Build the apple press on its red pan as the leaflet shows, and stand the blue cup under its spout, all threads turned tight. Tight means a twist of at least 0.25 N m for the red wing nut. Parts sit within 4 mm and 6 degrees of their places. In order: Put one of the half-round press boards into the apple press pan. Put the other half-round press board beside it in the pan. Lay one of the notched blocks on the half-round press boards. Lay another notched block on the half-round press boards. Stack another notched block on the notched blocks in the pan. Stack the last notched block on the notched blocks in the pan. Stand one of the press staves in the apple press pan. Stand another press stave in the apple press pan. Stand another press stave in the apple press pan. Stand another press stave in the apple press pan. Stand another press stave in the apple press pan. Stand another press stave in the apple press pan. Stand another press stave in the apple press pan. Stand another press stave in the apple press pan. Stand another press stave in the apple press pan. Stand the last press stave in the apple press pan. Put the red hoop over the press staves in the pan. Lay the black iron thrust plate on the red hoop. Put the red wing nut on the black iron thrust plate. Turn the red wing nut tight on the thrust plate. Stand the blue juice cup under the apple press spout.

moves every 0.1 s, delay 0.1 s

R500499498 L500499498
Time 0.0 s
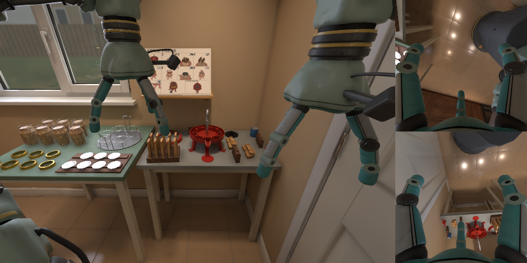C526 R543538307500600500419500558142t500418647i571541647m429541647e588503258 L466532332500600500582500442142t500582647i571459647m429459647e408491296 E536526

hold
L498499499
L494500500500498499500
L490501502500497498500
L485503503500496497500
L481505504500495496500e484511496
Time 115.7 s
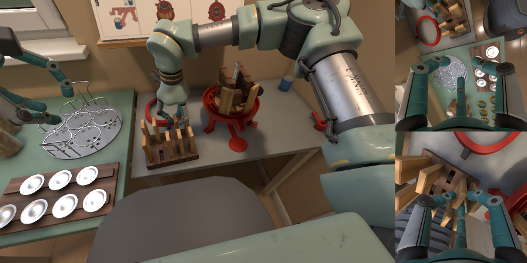C551 R481598344498600499597502525020t500482646i516509647m484509647e552527335 L433549306520595526544515411048t500532646i528484647m472484647e366522259 E489551

Rt500505500i496498500
Rt500511495i486492492m515491492
Rt500521487i473484480m527484479
Rt500524485i473483478m527482477
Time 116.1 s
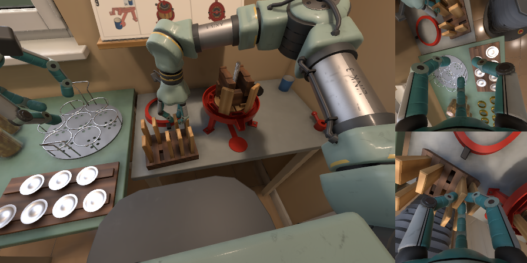C551 R481598344498600499597502525006t500485646i506507642m495507643e552527335 L433549306520595526544515411048t500532646i528484647m472484647e366522259 E489551

R501497499t500520488i483486486m517486485
R502488499i484487487
R502478500
R502470500t500519489
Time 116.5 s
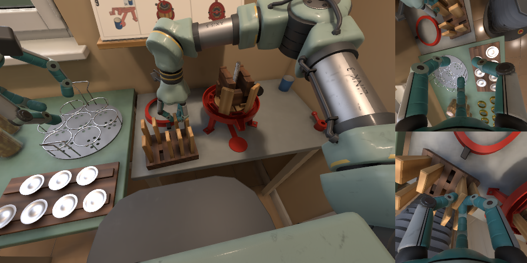C551 R482596344498600499597502525006t500485646i506507642m495507643e552525334 L433549305520595526544515411048t500532646i528484647m472484647e366522258 E489551

R501465499
R500457497500503500500
R500446496500508500500
R504434494500514500500
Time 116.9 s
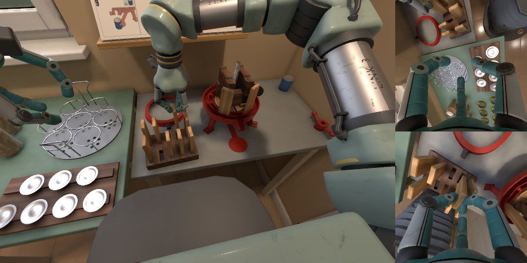C551 R481580344498600499598502520006t500485646i506507642m495507643e552517331 L433549305520595526544515411048t500532646i528484647m472484647e366522258 E489551

R512426493500520500500
R527425493500527501500
R543431493500533500500
R559444493500538500500
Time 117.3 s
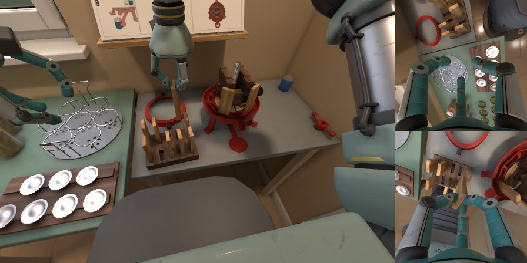C551 R488559342497600500600503495006t500485646i506507642m495507643e559504325 L433549306520594526544515411048t500532646i528484647m472484647e366522259 E489551

R570456492500541500500
R577469490500544500500
R580478489500545500500
R580487489500546500500
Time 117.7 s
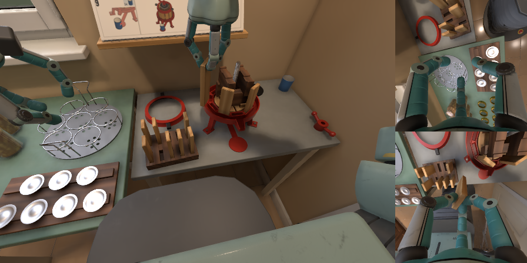C551 R512547340497600502585504448006t500485646i506507642m495507643e580498316 L433549306520595526544515411048t500532646i528484647m472484647e366522259 E489551

R577496492500546500500
R565513502500545500500
R550530514499543499500
R528548529499536499500
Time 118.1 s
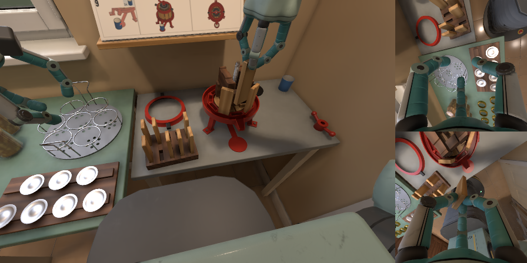C551 R534549340497600503548504412006t500485646i506507642m495507643e598503309 L433549306520594526544515411048t500532646i528484647m472484647e366522259 E489551

R511558539500528499500
R500559540500520499500e491529525
R496552535501514499500
R496534522
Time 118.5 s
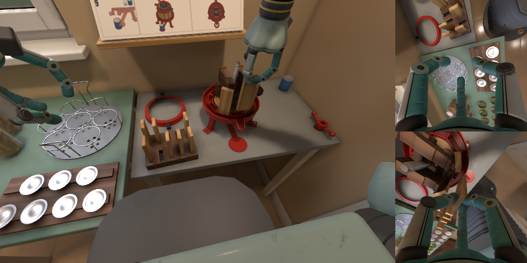C551 R537568352500600503521503402006t500485646i506507642m495507643e598513315 L433549306520595526544515411048t500532646i528484647m472484647e366522258 E489551

R498516510501503500500
hold
hold
hold
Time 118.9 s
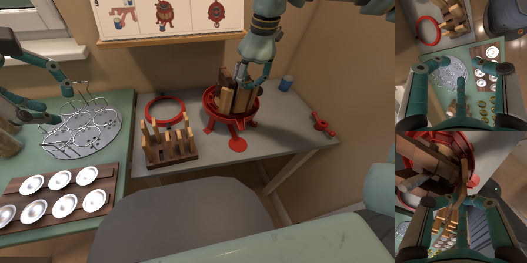C551 R536573355500600503519503402006t500485646i506507642m495507643e597515317 L433549305520595526544515411048t500532646i528484647m472484647e366522259 E489551

hold
hold
R500499499
hold
hold
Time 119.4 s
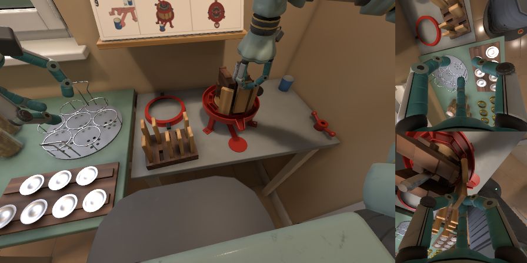C551 R536573355500600503519503402006t500485646i506507642m495507643e597515317 L433549306520595526544515411048t500532646i528484647m472484647e366522259 E489551

R499502498501500501500
R498506498
R498511498
R499514499
R500516499
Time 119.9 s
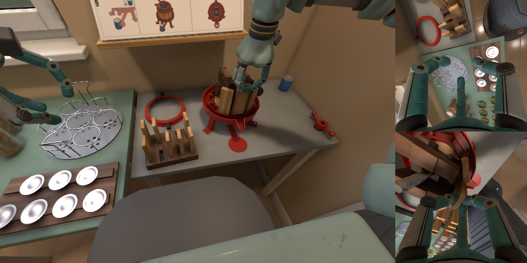C551 R536576355499600504519504402006t500485646i506507642m495507643e598517318 L433549306520595526544515411048t500532646i528484647m472484647e366522259 E489551

R501515499
R501511499
hold
hold
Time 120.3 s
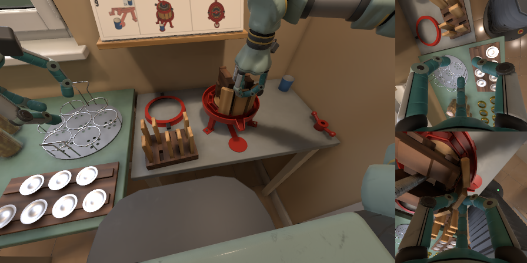C551 R536580355499600504519504402006t500485646i506507642m495507643e598520319 L433549306520595526544515411048t500532646i528484647m472484647e366522259 E489551

hold
R500500499t500516490i487489489m514488488
Rt500502496i502497498m499497497
Rt500485500i519508503m481508503
Rt500479501i526511504m474511504
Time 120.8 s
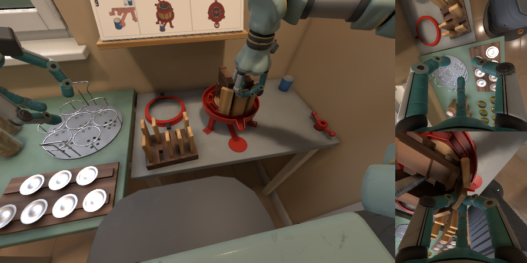C551 R536580355499600504519504402008t500483645i507507642m494507642e598520319 L433549306520595526544515411048t500532646i528484647m472484647e366522259 E489551

Rt500479502i526512504m473512504
Rt500490501i514507502m486507502
Ri505503501m495503501
Rt500501500
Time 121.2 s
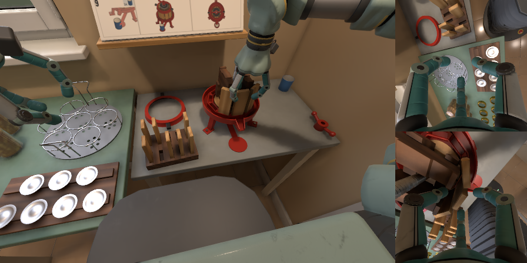C551 R536581355499600504519504402059t500462646i533519646m467519647e598520319 L433549306520595526544515411048t500532646i528484647m472484647e366522259 E489551

R501492499i499500500
R503481498
R499465496500498500500
R491451492500496501500
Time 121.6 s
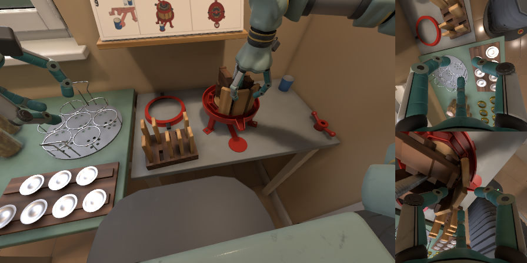C551 R536576355499600504519504402058t500463646i532519646m468519647e598517318 L433549306520595526544515411048t500532646i528484647m472484647e366522258 E489551

R474455486500493501500
R454473480499490501500
R438499477499488501500
R431520478499487501500
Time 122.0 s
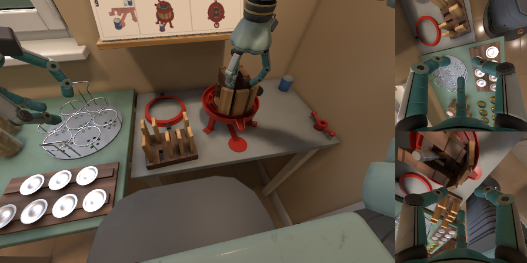C551 R524565350497600503529504404058t500463646i532519646m468519647e590511320 L433549306519595526544516411048t500532646i528484647m472484647e366522259 E489551

R430531481499487502500
R430534484499485503500
R429532488499483505500
R428529491499480507500
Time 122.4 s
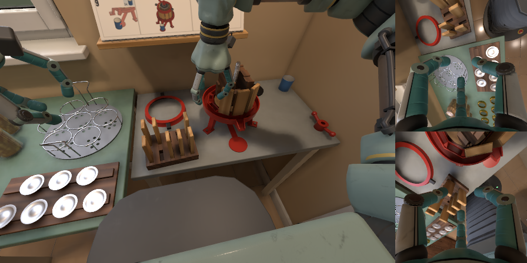C551 R500576344495600501544504410058t500463646i532519646m468519647e572516328 L433549306520595526544515411048t500532646i528484647m472484647e366522259 E489551

R427528493499478508500
R429530494498479509500
R436531493499482508500
R447530492499486507500
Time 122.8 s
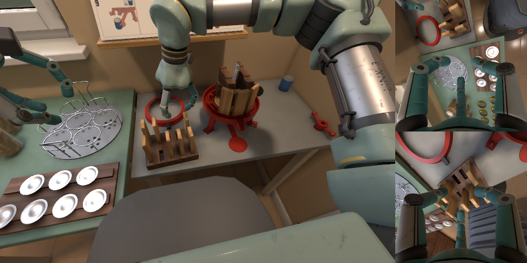C551 R476586342487599497564506423058t500463646i532519646m468519647e554525334 L433549306520595526544515411048t500532646i528484647m472484647e366522259 E489551

R464523493500491505500
R481513495
hold
R500500499
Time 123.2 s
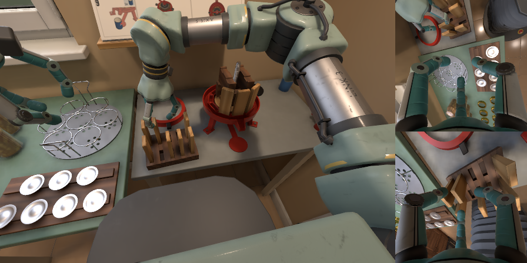C551 R466593340483598495570509429058t500463646i532519646m468519647e546530335 L433549305520595526544515411048t500532646i528484647m472484647e366522259 E489551

hold
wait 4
R502498499
hold
hold
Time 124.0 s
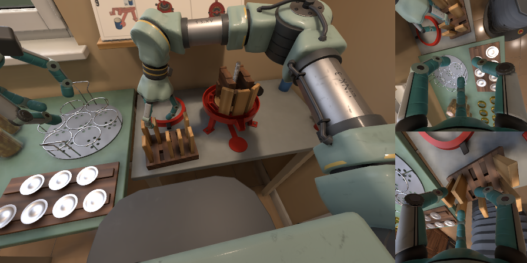C551 R466593340483598495569509429058t500463646i532519646m468519647e547530335 L433549306520595526544515411048t500532646i528484647m472484647e366522259 E489551

R503506500500499499500
R503513500
R503519500
R502517499
R502511499
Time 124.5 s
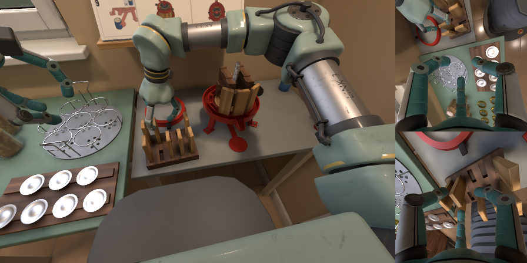C551 R467597341484599495570508429058t500463646i532519646m468519647e546533336 L433549306520595526544515411048t500532646i528484647m472484647e366522259 E489551

R501505499
R501501499501500500500
R501499499
hold
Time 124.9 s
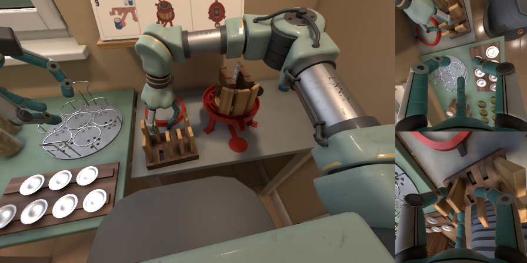C551 R467599341484599496570508429058t500463646i532519646m468519647e546534336 L433549305520595526544515411048t500532646i528484647m472484647e366522259 E489551

hold
Rt500508500i493496500m508495499
Rt500511500i490494500m511494499
Rt500511500i490494500m511494500
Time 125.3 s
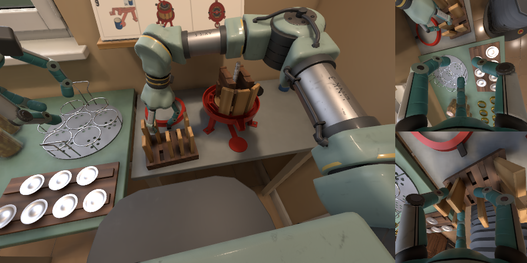C551 R467599341484599496570508429047t500469646i527516646m473516647e546534336 L433549306520595526544515411048t500532646i528484647m472484647e366522259 E489551

Rt500501499i499499499m502499499
Rt500504497i496497497m507493496
Rt500510496i491495495m513489493
R501493499t500513496i488493495m514489494
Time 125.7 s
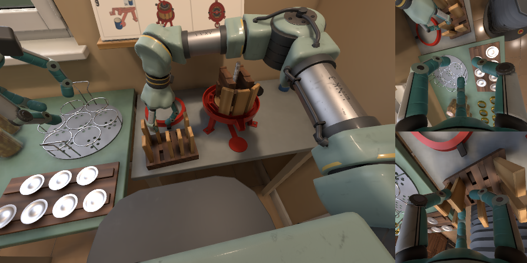C551 R467599341484599496570508429039t500470646i520511644m475516646e546534336 L433549306520595526544515411048t500532646i528484647m472484647e366522259 E489551

R501483499500500501500t500514496i490494496m514488494
R500473499m514486494
R500467500i498499499m514485493
R504462503m513484493
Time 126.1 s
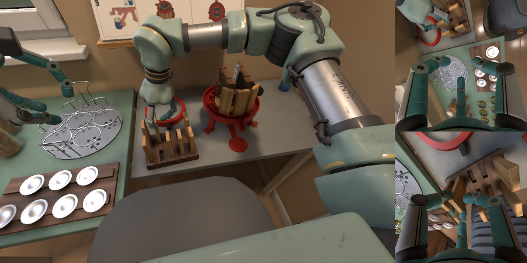C551 R467593341483598496570509429030t500472646i511506640m478518646e547530335 L433549305520595526544515411048t500532646i528484647m472484647e366522259 E489551

R512455509500499500500
R525448514500498500500
R540441515499497500500m511483493
R553439514499497500500
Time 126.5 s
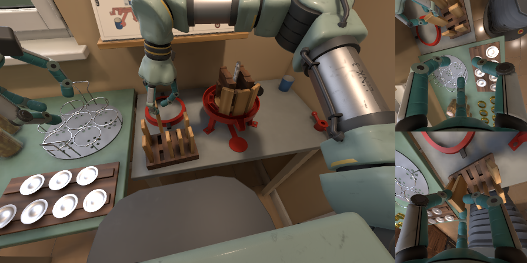C551 R475574345483598495572509431030t500472646i511506640m478518646e552520333 L433549306520595526544515411048t500532646i528484647m472484647e366522259 E489551

R561440512500497500500m510482493
R565444512500497500500
R568448512500496500500
R570452515500496500500
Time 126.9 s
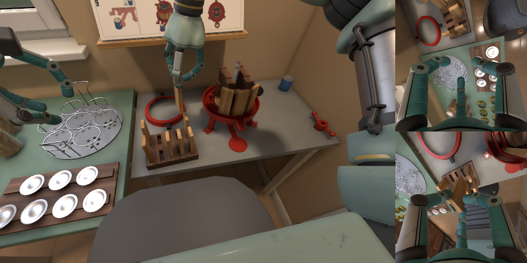C551 R493558349483598495574509433030t500471646i511506640m477517646e568510327 L433549305520595526544515411048t500532646i528484647m472484647e366522259 E489551

R572456517500495500500
R574461520500495499500
R576466523500495499500m510482493
R576472527500495499500
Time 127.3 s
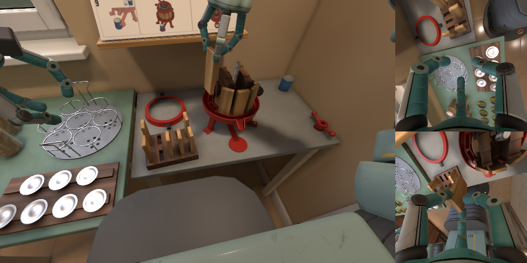C551 R521543357483598494578509438031t500471646i511506640m477517646e582504319 L433549306520595526544515411048t500532646i528484647m472484647e366522259 E489551

R576479531500495500500
R574490537500494500500
R571502543500494500500
R563518547500495499500m510482493
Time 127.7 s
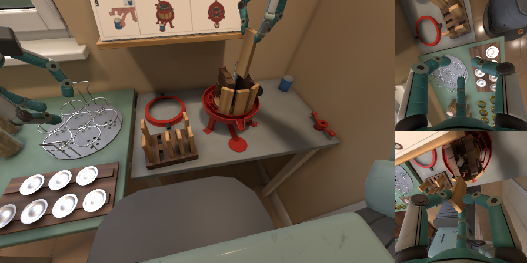C551 R542540368483598492581509442031t500471646i511506640m477516646e588503315 L433549306520595526544515411048t500532646i528484647m472484647e366522259 E489551

R552534550500496499500
R536551547501496499500
R518565540501496499500
R502569528
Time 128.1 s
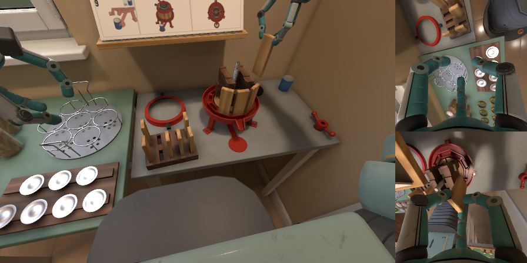C551 R556554384484598491583509446031t500471646i511506640m476516646e585512322 L433549306520595526544515411048t500532646i528484647m472484647e366522258 E489551

R490565514501497499500i500500501m510482494
R488548504
R491527498
hold
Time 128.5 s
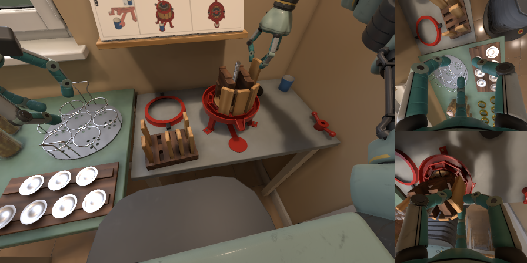C551 R554573388485598491585508448032t500471646i511506641m474515647e586521326 L433549305520595526544515411048t500532646i528484647m472484647e366522258 E489551

hold
hold
R500499499
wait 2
R499499498
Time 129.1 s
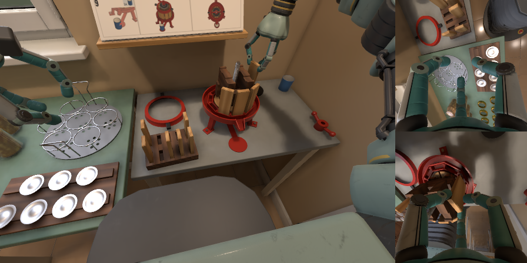C551 R553574388485598492585509448032t500471646i511506641m474515647e586522326 L433549305520595526544515411048t500532646i528484647m472484647e366522258 E489551

hold
hold
hold
R499501497501500498500
R498503497502500497500
